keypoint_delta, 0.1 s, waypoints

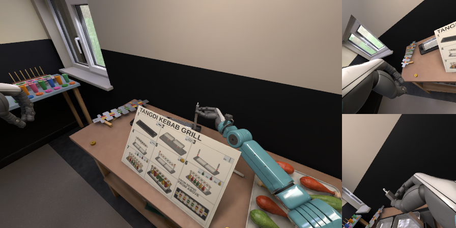R 137 386 548, -88 8 47, 47 2 88, 0, tips 17 36 124, 18 57 125, 6 45 63. L -411 239 297, 0 100 0, 10 0 -100, 10, tips 15 -35 125, 21 -59 125, 4 -59 125. Base. Head -6 36. Camera 563, 0 59 81, 100 0 0

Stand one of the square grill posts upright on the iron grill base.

R500506501498500497502501505t503516494i501484494m500500500 L500499500500501496499501505t500500500i500500500m501500500 B500500500
